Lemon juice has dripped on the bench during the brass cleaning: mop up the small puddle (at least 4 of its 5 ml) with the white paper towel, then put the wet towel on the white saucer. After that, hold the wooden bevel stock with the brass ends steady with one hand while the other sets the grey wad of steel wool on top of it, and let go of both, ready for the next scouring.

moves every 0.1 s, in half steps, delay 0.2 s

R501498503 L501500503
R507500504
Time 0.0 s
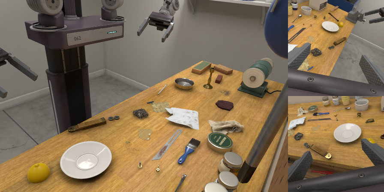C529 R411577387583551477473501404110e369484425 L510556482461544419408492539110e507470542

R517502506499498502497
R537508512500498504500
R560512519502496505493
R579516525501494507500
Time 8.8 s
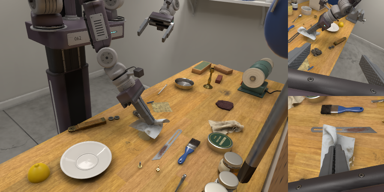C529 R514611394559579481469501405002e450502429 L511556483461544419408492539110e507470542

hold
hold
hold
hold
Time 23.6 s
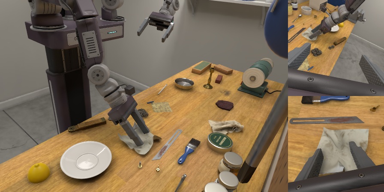C529 R509622387559579480468500405060e448513423 L510556482461544419408492539110e507470542

R521500529
R519500530
R516500530
R513502531
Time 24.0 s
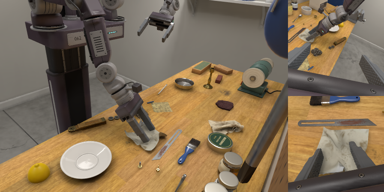C529 R514622392559579480468500405059e451513426 L511556483461544419408492539110e507470542

R509502531
R498500526
R482500509
R472502493
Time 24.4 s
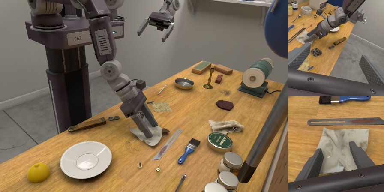C529 R516622398559578480468500405059e454512430 L511556483461544419408492539110e507470542

R469502482
R468502479
R469502477
R471502477
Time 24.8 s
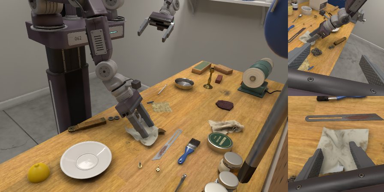C529 R512622396559578480468500405059e453511428 L511556483461544419408492539110e507470542

R472502475
R475502474
R479502471
R486502470
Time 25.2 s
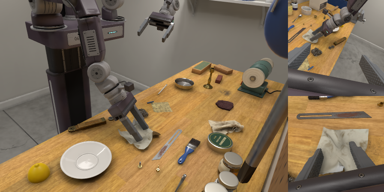C529 R506622391559578480468500405059e448511424 L511556483461544419408492539110e507470542

R494502477
R497502483
hold
hold
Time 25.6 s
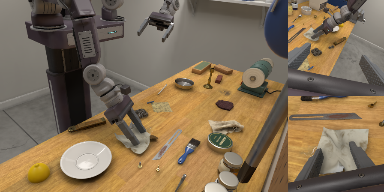C529 R505622386559578480468500405059e446512422 L511556483461544419408492539110e507470542

hold
R502502496
R508500497
R517500502
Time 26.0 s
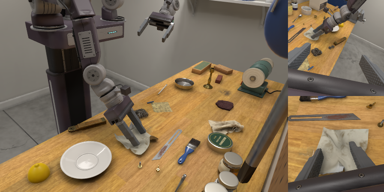C529 R505623386559579480468500405059e446512422 L511556483461544419408492539110e507470542

R525500508
R527500518
R526500524
R525500526
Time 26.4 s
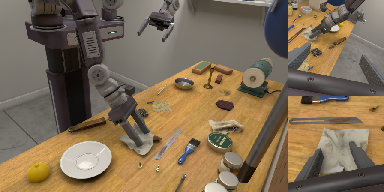C529 R510622387558579480468500405059e449513424 L511556482461544419408492539110e507470542

R522500527
R519500530
R516500530
R513500531
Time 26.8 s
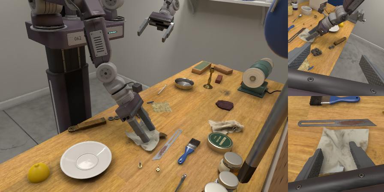C529 R514622393559579480468500405059e452513427 L511556483461544419408492539110e507470542

R508502533
R497500523
R482500509
R472502493
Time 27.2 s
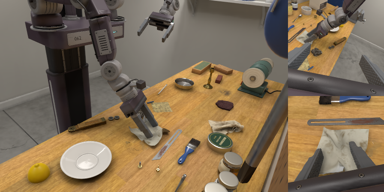C529 R516622398559579480468500405059e455512430 L511556483461544419408492539110e507470542

R469502482
R469502477
R469502477
R471502478
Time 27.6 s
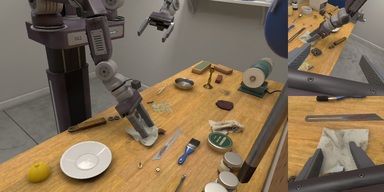C529 R512622396559578480468500405059e453511428 L511556483461544419408492539110e507470542

R471502477
R476502472
R480502469
R490502470
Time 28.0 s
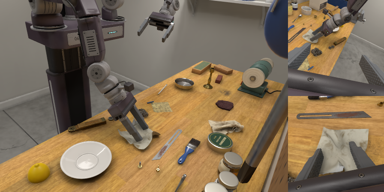C529 R506622391559578480468500405059e448511423 L511556483461544419408492539110e507470542

R505502476
R516502486
R524502501
R529502514
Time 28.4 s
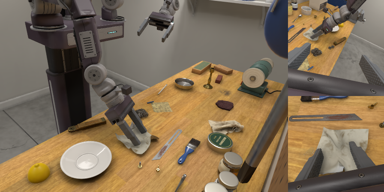C529 R506623386559579480468500405059e447512422 L510556483461544419408492539110e507470542

R527500522
R524500528
R523500530
R519500530
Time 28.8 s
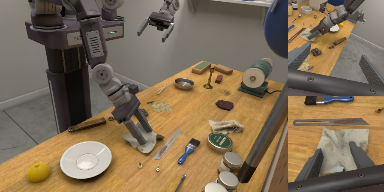C529 R511622389558579480468500405059e449513424 L511556482461544419408492539110e507470542

R517500529
R513500531
R510500534
R498502526
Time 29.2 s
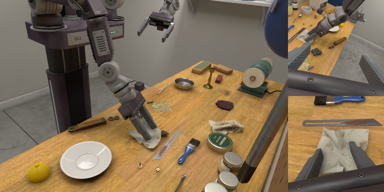C529 R516622395559579480468500405059e454513429 L511556483461544419408492539110e507470542

R483502507
R472500493
R468500484
R470502480
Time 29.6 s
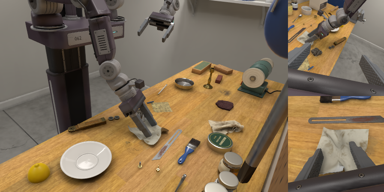C529 R514622398559578480468500405059e453511429 L511556483461544419408492539110e507470542

R471502478
R471502477
R472502475
R477502475
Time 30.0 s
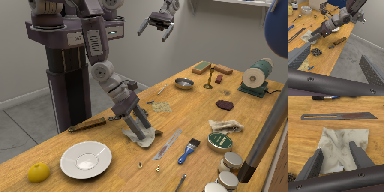C529 R509622394559578480468500405059e451511426 L511556483461544419408492539110e507470542

R480502472
R486502470
R493502474
R497502483
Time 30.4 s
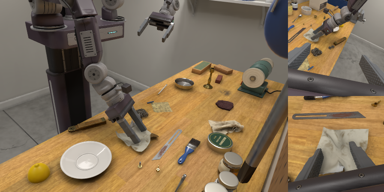C529 R505622389559578480468500405059e447511423 L511556483461544419408492539110e507470542

hold
hold
hold
R504500497
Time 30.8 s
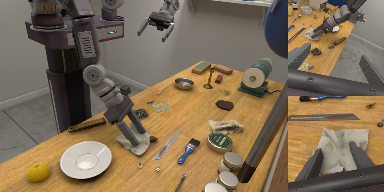C529 R505622386559579480468500405059e446512421 L511556483461544419408492539110e507470542

R510500498
R519500503
R528500512
R530500520
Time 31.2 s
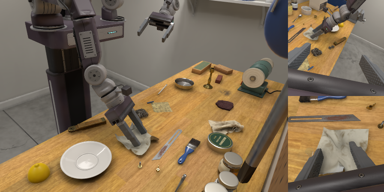C529 R507622386559579480468500405059e447513422 L510556482461544419408492539110e507470542

R528500525
R526500529
R522500531
R521500533
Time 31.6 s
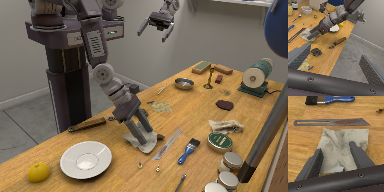C529 R513622390558579480468500405059e451513426 L511556483461544419408492539110e507470542

R519500534
R511502532
R497500528
R485500517
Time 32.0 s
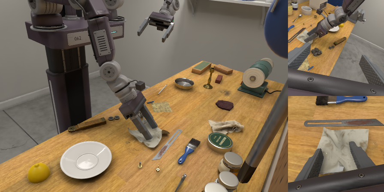C529 R516622396559579480468500405059e453513429 L511556483461544419408492539110e507470542

R477502497
R471500483
R468502479
R469502477
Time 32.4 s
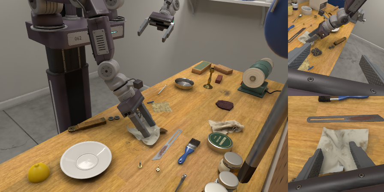C529 R513622397559578480468500405059e453511428 L511556483461544419408492539110e507470542

R470502476
R472502472
R477502470
R486502470
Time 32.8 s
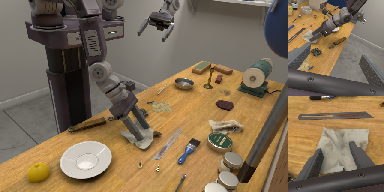C529 R508622392559578480468500405059e450511425 L511556483461544419408492539110e507470542

R497502471
R510502480
R522502496
R529500510
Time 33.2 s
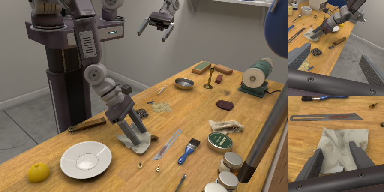C529 R506623386559579480468500405059e447513422 L510556483461544419408492539110e507470542

R529500522
R528500528
R527500531
R522500531
